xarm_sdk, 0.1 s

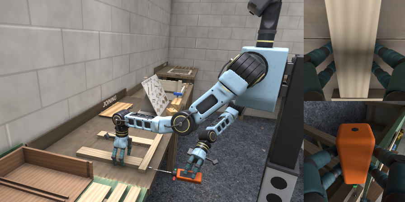R 220 227 791, 2 83 -56, -17 55 82, 34, tips 18 -24 129, 19 26 131, -19 26 130, -19 -24 130. L 538 318 797, 0 0 -100, 30 -95 0, 52, tips 19 32 130, 19 -36 131, -19 -35 131, -19 33 131. Base. Camera -29 952 1376, 52 -80 -31, -83 -55 4
right.set_servo_cartesian([220.4, 227.5, 791.2, 124.2, 9.0, -175.5])
right.set_gripper_position(260)
right.move_thumb(18.4, -24.5, 129.2)
right.move_index(18.6, 25.9, 130.7)
right.move_middle(-18.6, 25.9, 130.4)
right.move_ring(-18.6, -24.5, 129.8)
left.set_servo_cartesian([537.7, 317.7, 797.3, -179.9, 0.2, 17.4])
left.set_gripper_position(393)
left.move_thumb(19.3, 32.3, 129.9)
left.move_index(18.6, -35.6, 131.0)
left.move_middle(-18.6, -35.2, 131.2)
left.move_ring(-18.6, 32.8, 130.6)
base.move(0.0, 0.0, 0.0)

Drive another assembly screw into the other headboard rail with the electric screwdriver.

right.set_servo_cartesian([215.7, 225.9, 791.6, 124.1, 9.2, -175.5])
right.set_gripper_position(149)
right.move_thumb(18.5, 14.3, 105.9)
right.move_index(18.6, -29.2, 85.7)
right.move_middle(-18.6, -29.2, 86.4)
right.move_ring(-18.6, 28.4, 86.8)
left.set_servo_cartesian([539.0, 318.2, 798.9, -180.0, -0.1, 17.4])
left.set_gripper_position(281)
left.move_thumb(18.7, -10.3, 108.9)
left.move_index(18.6, 25.4, 89.3)
left.move_middle(-18.6, 25.5, 90.5)
left.move_ring(-18.6, -26.1, 90.3)
base.move(0.1, -0.1, 0.0)
